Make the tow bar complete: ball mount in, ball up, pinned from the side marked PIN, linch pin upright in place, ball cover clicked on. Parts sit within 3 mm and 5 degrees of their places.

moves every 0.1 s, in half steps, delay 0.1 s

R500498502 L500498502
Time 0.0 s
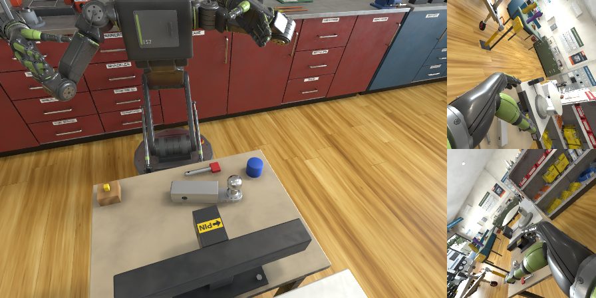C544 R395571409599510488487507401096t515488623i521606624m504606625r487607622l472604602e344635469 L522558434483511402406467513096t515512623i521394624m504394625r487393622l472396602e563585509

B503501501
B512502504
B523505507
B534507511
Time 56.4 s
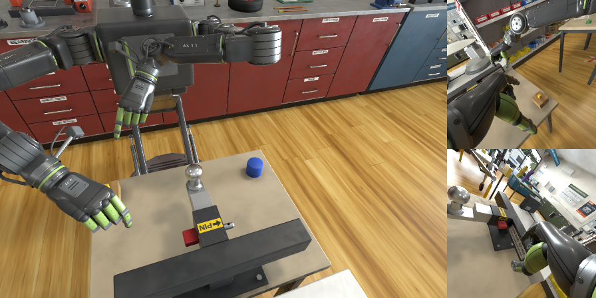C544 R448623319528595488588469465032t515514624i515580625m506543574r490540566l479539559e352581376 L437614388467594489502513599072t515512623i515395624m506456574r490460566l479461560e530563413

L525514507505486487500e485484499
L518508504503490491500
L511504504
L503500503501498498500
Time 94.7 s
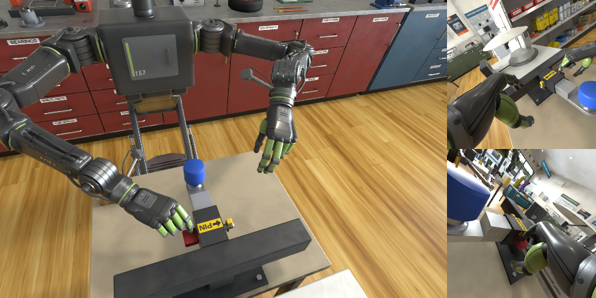C544 R479642325540590484584457467032t515514624i515580625m506543574r490540566l479539559e372590369 L530612358475594478493521598071t515496624i524410625m507410625r490459566l479461559e570590461

hold
hold
hold
R497498501
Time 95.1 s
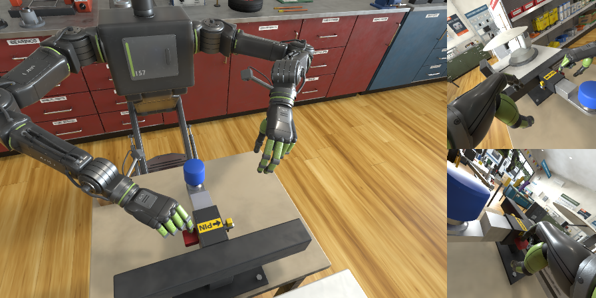C544 R479642326540590484584457467032t515514624i515580625m506543574r490540566l479539559e372590369 L530612358475594478493521598071t515496624i524410625m507410625r490459566l479461559e570590461

hold
hold
hold
hold
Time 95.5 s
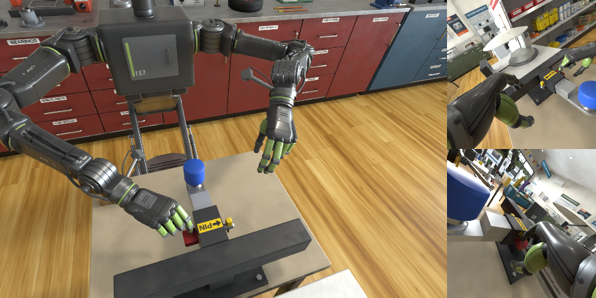C544 R479642325540590484584457467032t515514624i515580625m506543574r490540566l479539559e372590369 L530612358475594478493521598071t515496624i524410625m507410625r490459566l479461559e570590461

R499490504
R499484504
R499482502
R499484502
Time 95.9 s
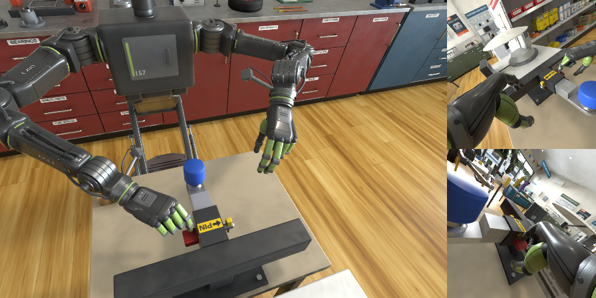C544 R479640325540590484584457467032t515514624i515580625m506543574r490540566l479539559e371589369 L530612358475594478493521598071t515496624i524410625m507410625r490459566l479461559e570590461

R499488502
hold
hold
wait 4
R502502490
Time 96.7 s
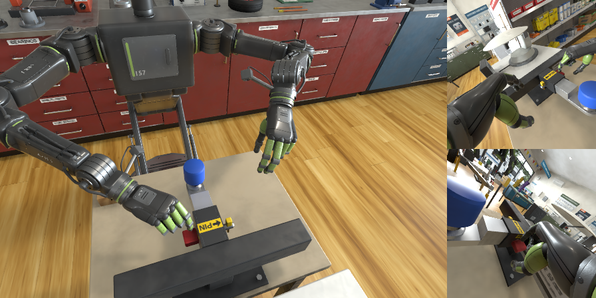C544 R479639325540590484584457467032t515514624i515580625m506543574r490540566l479539559e371588369 L530612358475594478493521598071t515496624i524410625m507410625r490459566l479461559e570590461

R506504477
R508506471
R510504474
R504504484
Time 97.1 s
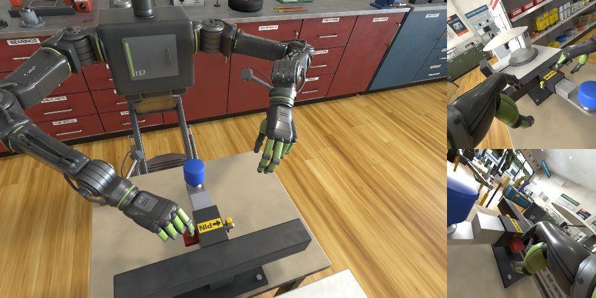C544 R481640320540590484584457467032t515514624i515580625m506543574r490540566l479539559e375593368 L530612358475594478493521598071t515496624i524410625m507410625r490459566l479461559e570590461

R500504494
R498506499498500499500
R499506502
hold
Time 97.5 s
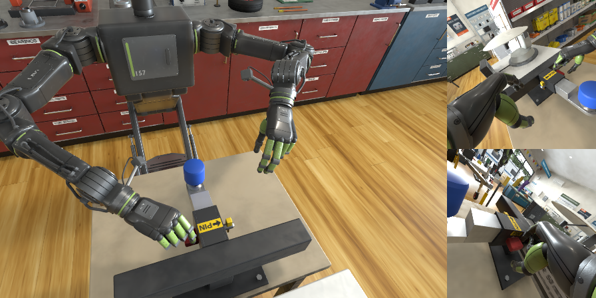C544 R482642319540590484584457467032t515514624i515580625m506543574r490540566l479539559e376594368 L530612358475594478493521598071t515496624i524410625m507410625r490459566l479461559e570590461

hold
hold
hold
hold
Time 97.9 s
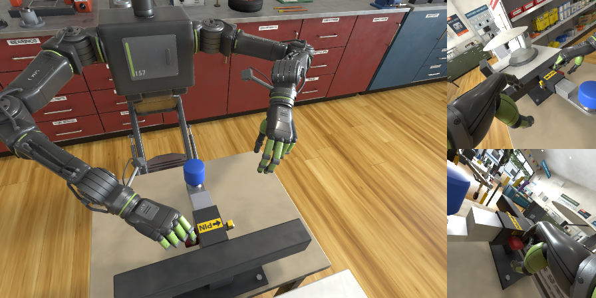C544 R482642319541590484584456468032t515514624i515580625m506543574r490540566l479539559e376595368 L530612358475594478493521598071t515496624i524410625m507410625r490459566l479461559e570590461

R497490503
R496484505
R494486515
R490492526
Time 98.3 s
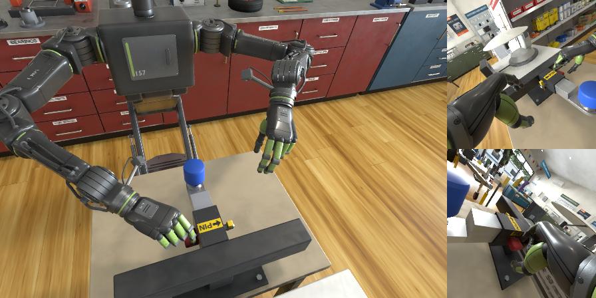C544 R481641319540590484584456468032t515514624i515580625m506543574r490540566l479539559e375593368 L530612358475594478493521598071t515496624i524410625m507410625r490459566l479461559e570590461

R489496530e485476501
R490498528e487478501
R494500521e493488502
R496504511e497496501 Le499506497
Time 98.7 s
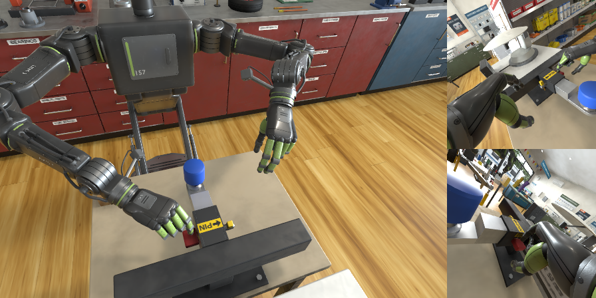C544 R480640324541590484584456468032t515514624i515580625m506543574r490540566l479539559e372589368 L530612359475594478493521598071t515496624i524410625m507410625r490459566l479461559e570589461

R496504505
R499504504
R499500502
R499500504
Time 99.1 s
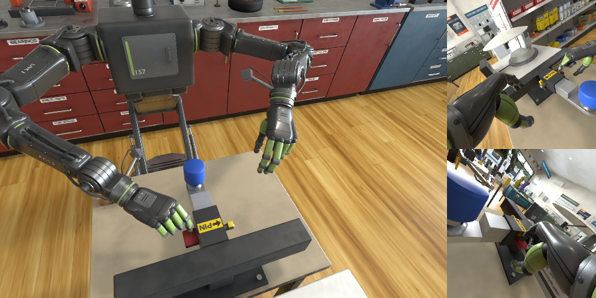C544 R479641325541590484584456468032t515514624i515580625m506543574r490540566l479539559e372588369 L530612358476594478493521598071t515496624i524410625m507410625r490459566l479461559e570590461

hold
hold
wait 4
R499500502
hold
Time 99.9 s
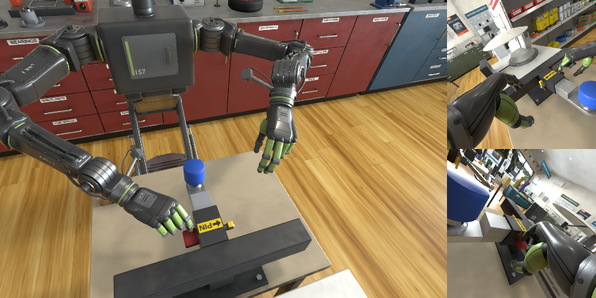C544 R479642325541590484584456468032t515514624i515580625m506543574r490540566l479539559e372589369 L530612358475594478493521598071t515496624i524410625m507410625r490459566l479461559e570590461

hold
hold
hold
hold
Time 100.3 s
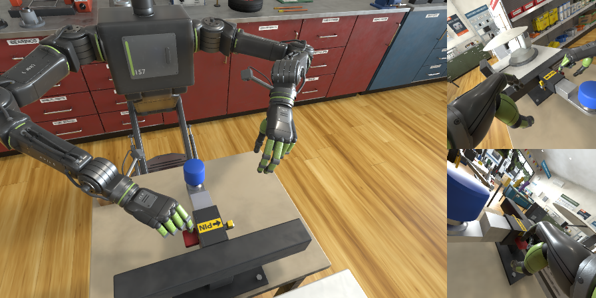C544 R479642325541590484584456468032t515514624i515580625m506543574r490540566l479539559e372589369 L530612358475594478493521598071t515496624i524410625m507410625r490459566l479461559e570590461

hold
hold
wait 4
R497500503
hold
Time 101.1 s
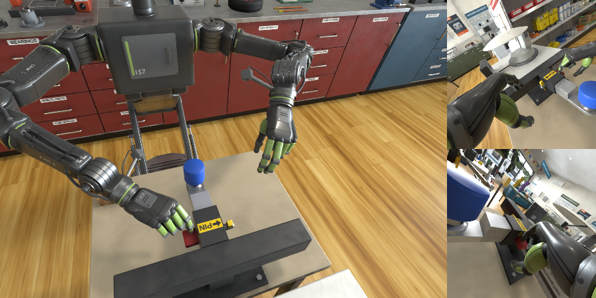C544 R479642325541590484584456468032t515514624i515580625m506543574r490540566l479539559e372589369 L530612358475594478493521598071t515496624i524410625m507410625r490459566l479461559e570590461

hold
R499498502
hold
hold
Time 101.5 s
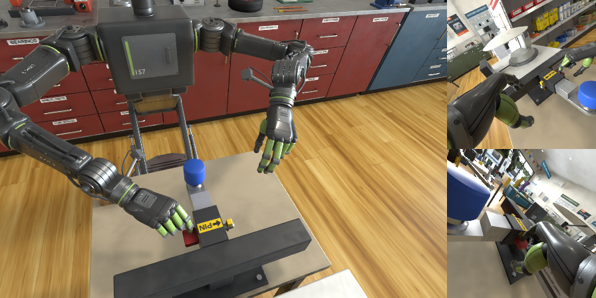C544 R479642325541590484584456468032t515514624i515580625m506543574r490540566l479539559e372589369 L530612358475594478493521598071t515496624i524410625m507410625r490459566l479461559e570590461

hold
hold
hold
hold
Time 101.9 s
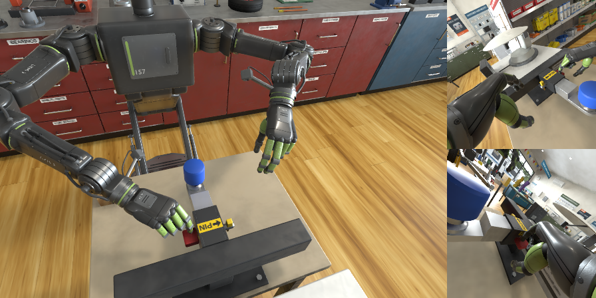C544 R479642325541590484584456468032t515514624i515580625m506543574r490540566l479539559e372589369 L530612358475594478493521598071t515496624i524410625m507410625r490459566l479461559e570590461

hold
hold
hold
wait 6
R499490502
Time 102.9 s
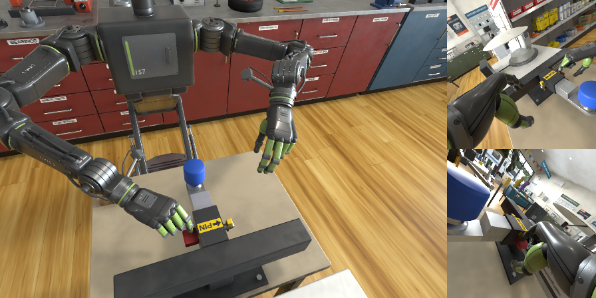C544 R479642325541590484584456468032t515514624i515580625m506543574r490540566l479539559e372589369 L530612358475594478493521598071t515496624i524410625m507410625r490459566l479461559e570590461

R499484502
R497482503
R497484503
hold
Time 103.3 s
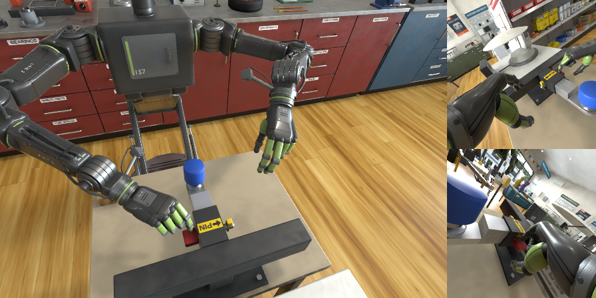C544 R479639325541590484584456468032t515514624i515580625m506543574r490540566l479539559e371588369 L530612358475594478493521598071t515496624i524410625m507410625r490459566l479461559e570590461

hold
hold
hold
hold
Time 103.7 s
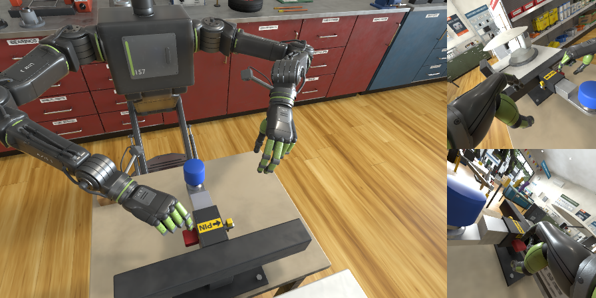C544 R479639325540590484584456468032t515514624i515580625m506543574r490540566l479539559e371587369 L530612358475594478493521598071t515496624i524410625m507410625r490459566l479461559e570590461

R499496504
hold
hold
hold
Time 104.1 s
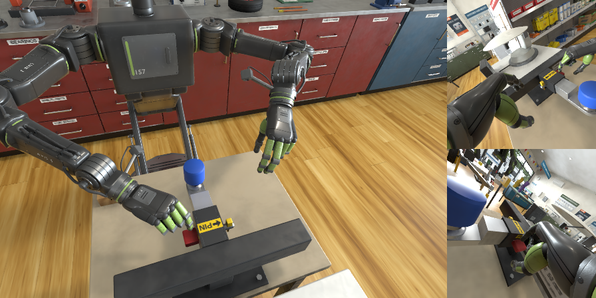C544 R479639326541590484584456468032t515514624i515580625m506543574r490540566l479539559e371587369 L530612358475594478493521598071t515496624i524410625m507410625r490459566l479461559e570590461

hold
hold
R504502489
R507506475
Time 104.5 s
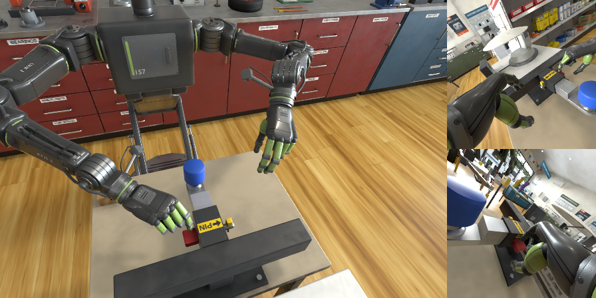C544 R480639324540590484584456468032t515514624i515580625m506543574r490540566l479539559e372588368 L530612359476594478493521598071t515496624i524410625m507410625r490459566l479461559e570590461

R510506472
R508504473
R504504484
R500506496
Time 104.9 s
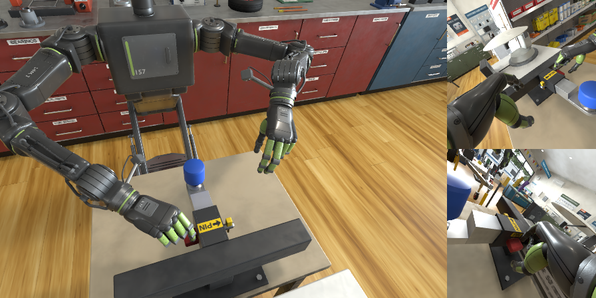C544 R482641319540590484584457468032t515514624i515580625m506543574r490540566l479539559e376593368 L530612358475594478493521598071t515496624i524410625m507410625r490459566l479461559e570590461

hold
hold
R497494509
R494490517
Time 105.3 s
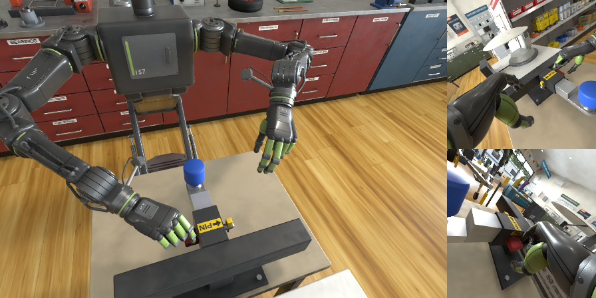C544 R481641319541590484584456468032t515514624i515580625m506543574r490540566l479539559e375593368 L530612358475594478493521598071t515496624i524410625m507410625r490459566l479461559e570590461

R490492526e485478501
R488494532e485470499
R490500526e489476500
R493504519e496490500
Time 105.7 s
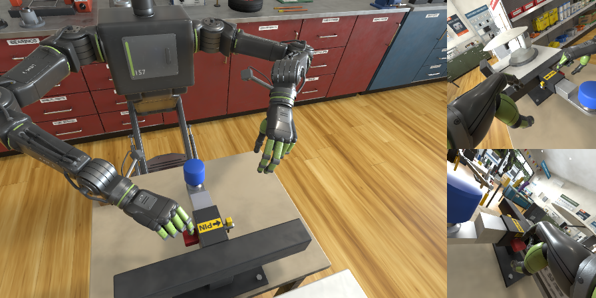C544 R479641324540590484584456468032t515514624i515580625m506543574r490540566l479539559e372588368 L530612359475594478493521598071t515496624i524410625m507410625r490459566l479461559e570590461

R497502509e500496500
R496508505e500502500
R499502504e503500499
hold
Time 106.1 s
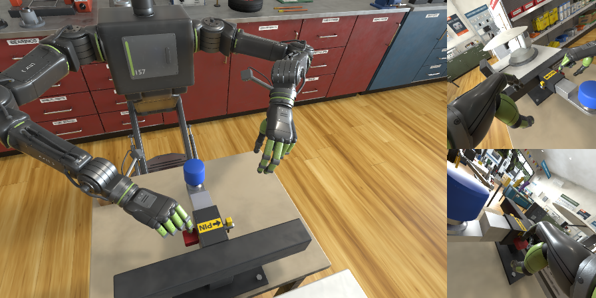C544 R479642325540590484584456467032t515514624i515580625m506543574r490540566l479539559e372587368 L530612358475594478493521598071t515496624i524410625m507410625r490459566l479461559e570590461

hold
R499498502
R499500502
hold
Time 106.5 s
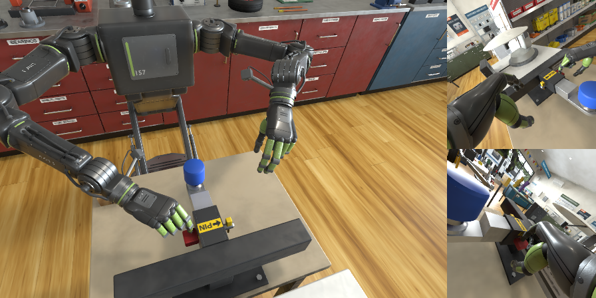C544 R479642325541590484584456468032t515514624i515580625m506543574r490540566l479539559e372587368 L530612358475594478493521598071t515496624i524410625m507410625r490459566l479461559e570590461

hold
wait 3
R499492504
R499488504
R497486501
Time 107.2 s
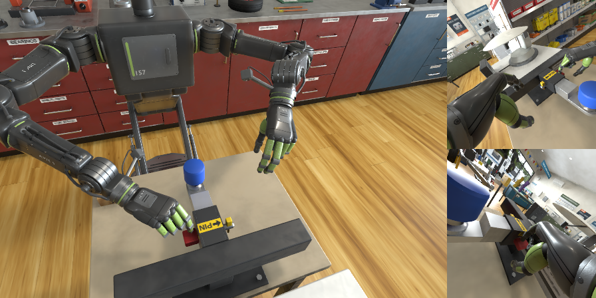C544 R479641325541590484584456468032t515514624i515580625m506543574r490540566l479539559e372586368 L530612358475594478493521598071t515496624i524410625m507410625r490459566l479461559e570590461

R497486501
hold
hold
R499498504
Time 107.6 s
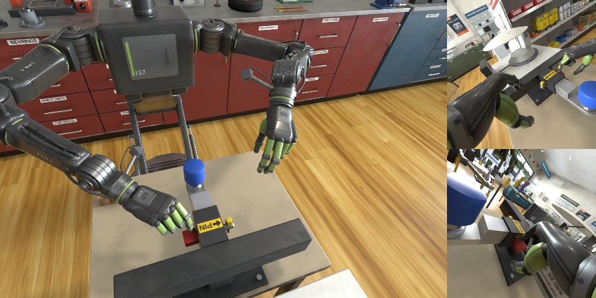C544 R479639325541590484584456468032t515514624i515580625m506543574r490540566l479539559e372586368 L530612358475594478493521598071t515496624i524410625m507410625r490459566l479461559e570590461

hold
hold
R502498490
R506500479
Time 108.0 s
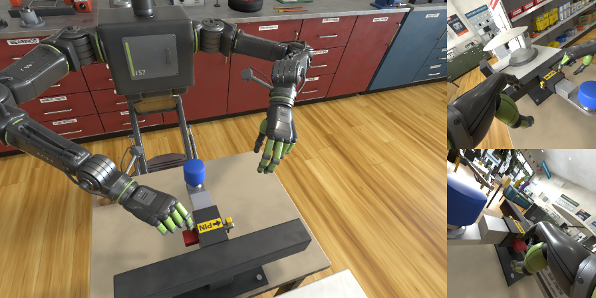C544 R479639325540590484584456468032t515514624i515580625m506543574r490540566l479539559e372586368 L530612358475594478493521598071t515496624i524410625m507410625r490459566l479461559e570590461

R510502474
R509502476
R504504484
R501506492
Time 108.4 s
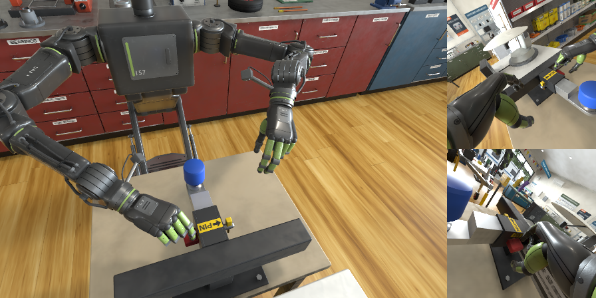C544 R481640320540590484584457468032t515514624i515580625m506543574r490540566l479539559e375591368 L530612358475594478493521598071t515496624i524410625m507410625r490459566l479461559e570590461

R501504498
R498504499
R497504501
hold
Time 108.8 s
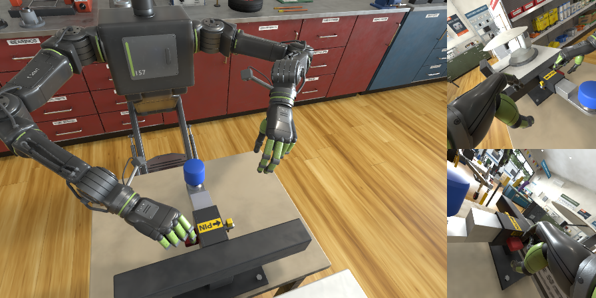C544 R482642319541590484584456468032t515514624i515580625m506543574r490540566l479539559e376593368 L530612358475594478493521598071t515496624i524410625m507410625r490459566l479461559e570590461

R499500502
hold
hold
R497496503
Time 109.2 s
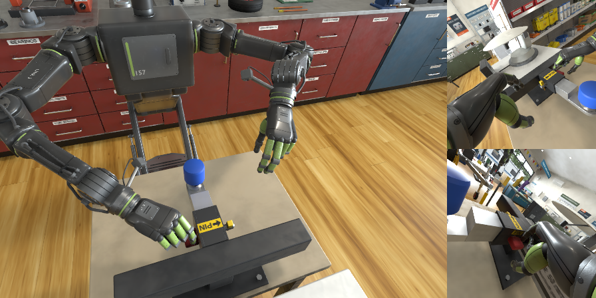C544 R482642319541590484584456468032t515514624i515580625m506543574r490540566l479539559e376594368 L530612358475594478493521598071t515496624i524410625m507410625r490459566l479461559e570590461

R497490503
R496482505
R494486517
R490494528
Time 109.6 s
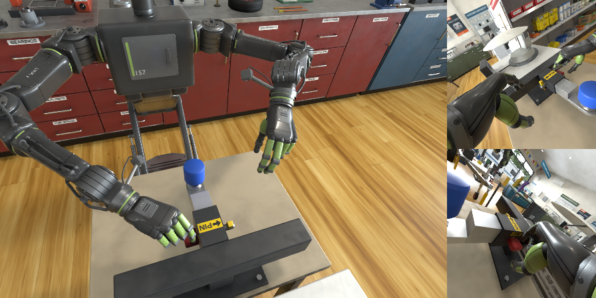C544 R481640319541590484584456468032t515514624i515580625m506543574r490540566l479539559e376592368 L530612358475594478493521598071t515496624i524410625m507410625r490459566l479461559e570590461

R488498532e485474501
R490498528e489474500
R495502519e498482499 Le500498500
R497506509e503494499
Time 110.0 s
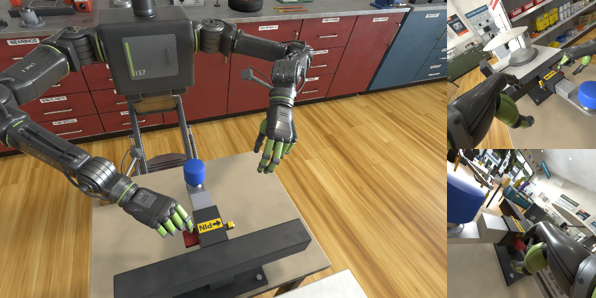C544 R479641325540590484584456468032t515514624i515580625m506543574r490540566l479539559e372586368 L530612359475594478493521598071t515496624i524410625m507410625r490459566l479461559e570590461

R499504504e504500500
R499506504e503502499
hold
hold
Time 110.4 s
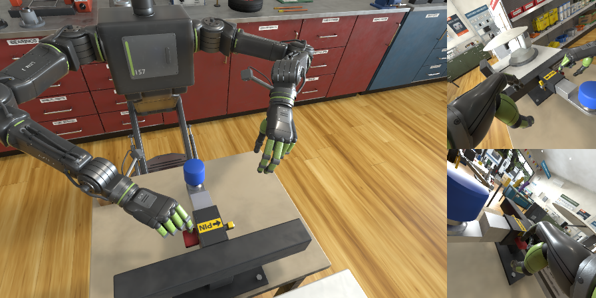C544 R479642325541590484584456468032t515514624i515580625m506543574r490540566l479539559e373585368 L530612358475594478493521598071t515496624i524410625m507410625r490459566l479461559e570590461

hold
hold
hold
hold
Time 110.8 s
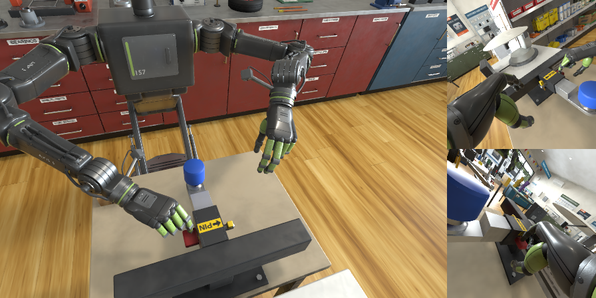C544 R479642325541590484584456468032t515514624i515580625m506543574r490540566l479539559e373586368 L530612358475594478493521598071t515496624i524410625m507410625r490459566l479461559e570590461

hold
hold
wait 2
R499500504
hold
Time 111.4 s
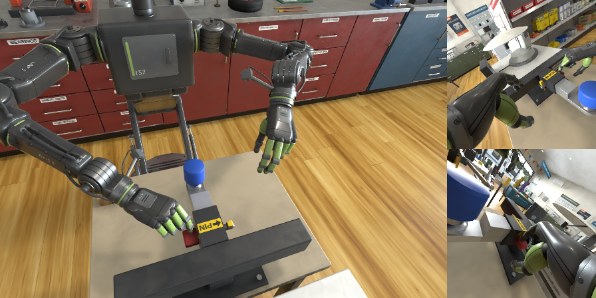C544 R479642325541590484584456468032t515514624i515580625m506543574r490540566l479539559e373586368 L530612358475594478493521598071t515496624i524410625m507410625r490459566l479461559e570590461

hold
hold
hold
hold
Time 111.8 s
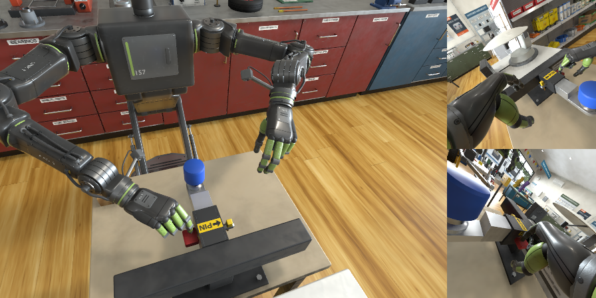C544 R479642325541590484584456468032t515514624i515580625m506543574r490540566l479539559e373586368 L530612358475594478493521598071t515496624i524410625m507410625r490459566l479461559e570590461

hold
hold
hold
hold
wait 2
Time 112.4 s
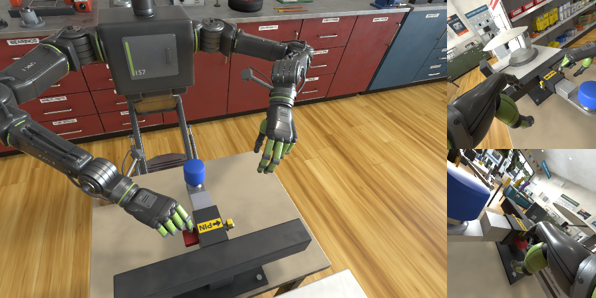C544 R479642325541590484584456468032t515514624i515580625m506543574r490540566l479539559e373586368 L530612358475594478493521598071t515496624i524410625m507410625r490459566l479461559e570590461

R499494502
R499492502
R499490502
R497492503
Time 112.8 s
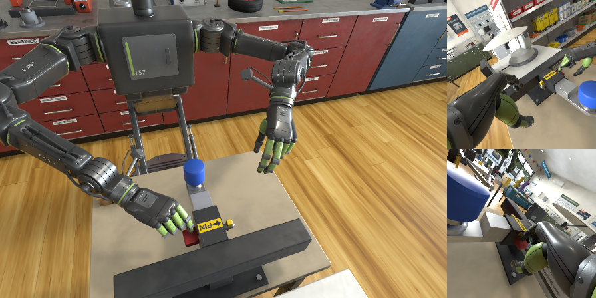C544 R479642325540590484584456468032t515514624i515580625m506543574r490540566l479539559e373585368 L530612358475594478493521598071t515496624i524410625m507410625r490459566l479461559e570590461

R497494503
hold
R499496502
hold
